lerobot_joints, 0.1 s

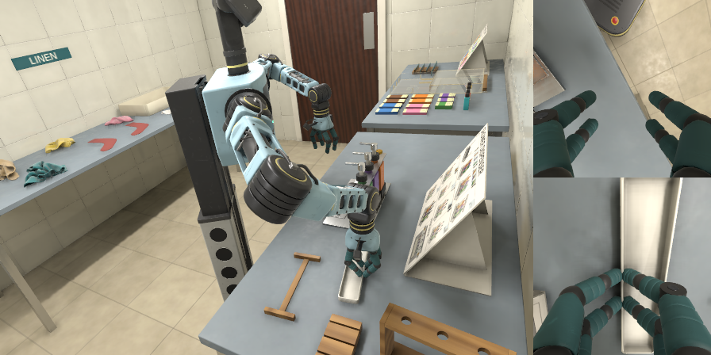R joints 55 81 -96 123 -120 61 72, 309 -319 19, 0 0 -100, -93 37 0, 0, tips 19 -6 130, 19 7 131, -19 6 131, -19 -6 131. L joints 101 84 -125 138 73 -73 -3, 311 284 122, 0 0 -100, -52 85 0, 57, tips 19 37 131, 19 -36 131, -19 -37 131, -19 37 131. Torso joints 756. Base. Camera 153 -1004 686, -7 89 -46, 99 -1 -17
{"right_j1.pos": 55.3, "right_j2.pos": 81.1, "right_j3.pos": -96.3, "right_j4.pos": 123.5, "right_j5.pos": -119.6, "right_j6.pos": 60.7, "right_j7.pos": 72.3, "right_grip.pos": 0, "right_thumb_x.pos": 18.6, "right_thumb_y.pos": -6.2, "right_thumb_z.pos": 130.3, "right_index_x.pos": 18.6, "right_index_y.pos": 6.6, "right_index_z.pos": 130.6, "right_middle_x.pos": -18.6, "right_middle_y.pos": 6.5, "right_middle_z.pos": 130.6, "right_ring_x.pos": -18.6, "right_ring_y.pos": -6.3, "right_ring_z.pos": 131.0, "left_j1.pos": 101.1, "left_j2.pos": 84.3, "left_j3.pos": -124.8, "left_j4.pos": 137.6, "left_j5.pos": 72.5, "left_j6.pos": -73.3, "left_j7.pos": -2.9, "left_grip.pos": 51, "left_thumb_x.pos": 18.6, "left_thumb_y.pos": 36.9, "left_thumb_z.pos": 131.3, "left_index_x.pos": 18.6, "left_index_y.pos": -36.3, "left_index_z.pos": 131.0, "left_middle_x.pos": -18.6, "left_middle_y.pos": -36.8, "left_middle_z.pos": 131.1, "left_ring_x.pos": -18.6, "left_ring_y.pos": 36.5, "left_ring_z.pos": 130.7, "t1.pos": 755.5, "forward.pos": 0.0, "left.pos": 0.0, "turn_left.pos": 0.0}

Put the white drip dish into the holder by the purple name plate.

{"right_j1.pos": 56.4, "right_j2.pos": 81.9, "right_j3.pos": -95.5, "right_j4.pos": 125.2, "right_j5.pos": -118.6, "right_j6.pos": 62.5, "right_j7.pos": 70.4, "right_grip.pos": 0, "right_thumb_x.pos": 18.6, "right_thumb_y.pos": 12.9, "right_thumb_z.pos": 119.6, "right_index_x.pos": 18.6, "right_index_y.pos": -22.8, "right_index_z.pos": 111.7, "right_middle_x.pos": -18.6, "right_middle_y.pos": -21.4, "right_middle_z.pos": 111.7, "right_ring_x.pos": -18.6, "right_ring_y.pos": 23.7, "right_ring_z.pos": 111.2, "left_j1.pos": 101.0, "left_j2.pos": 84.3, "left_j3.pos": -124.8, "left_j4.pos": 137.6, "left_j5.pos": 72.5, "left_j6.pos": -73.3, "left_j7.pos": -3.0, "left_grip.pos": 51, "left_thumb_x.pos": 18.6, "left_thumb_y.pos": 37.1, "left_thumb_z.pos": 131.3, "left_index_x.pos": 18.6, "left_index_y.pos": -36.4, "left_index_z.pos": 131.0, "left_middle_x.pos": -18.6, "left_middle_y.pos": -36.2, "left_middle_z.pos": 131.5, "left_ring_x.pos": -18.6, "left_ring_y.pos": 36.9, "left_ring_z.pos": 130.8, "t1.pos": 755.6, "forward.pos": -0.1, "left.pos": 0.2, "turn_left.pos": 0.0}
